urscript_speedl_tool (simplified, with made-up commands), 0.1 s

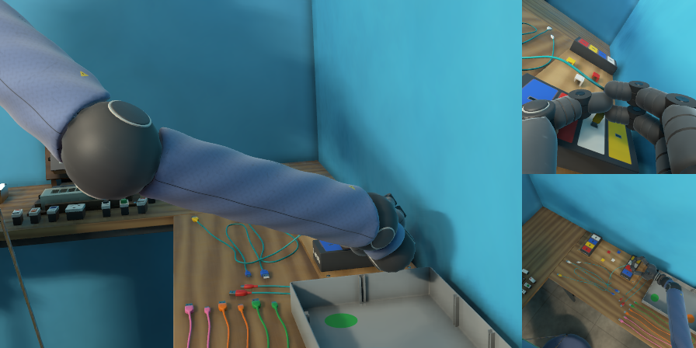R 182 442 1348, -2 12 99, 86 -50 8, 0, tips 0 -7 159, 15 4 161, -15 6 160. Base. Camera 537, -2 24 97, 100 6 0

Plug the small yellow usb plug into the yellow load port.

speedl(in_tool([0.024, 0.015, -0.004, 0.00, 0.00, 0.00]), a=5)
rq_move(255)
set_thumb([0.000, 0.000, 0.000])
set_index([0.000, 0.000, 0.000])
set_middle([0.000, 0.000, 0.000])
set_base([0.000, 0.000, 0.00])
